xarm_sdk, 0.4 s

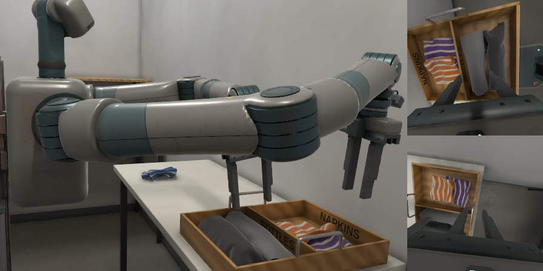R 658 -422 207, 0 9 -100, 0 -100 -9, 42. L 517 -217 128, 14 0 -99, -99 0 -14, 82. Base. Camera 10 -1048 445, 40 90 -16, 92 -40 4
right.set_servo_cartesian([658.1, -422.4, 207.5, -174.8, 0.3, 0.2])
right.set_gripper_position(276)
left.set_servo_cartesian([516.7, -217.4, 128.3, -171.9, 0.2, -89.8])
left.set_gripper_position(546)
base.move(0.0, 0.0, 0.0)

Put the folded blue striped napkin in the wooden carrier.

right.set_servo_cartesian([658.1, -422.2, 207.8, -174.9, 0.3, 0.2])
left.set_servo_cartesian([514.7, -195.8, 140.1, -172.5, -0.2, -87.3])
left.set_gripper_position(526)
base.move(0.0, 0.1, 0.0)
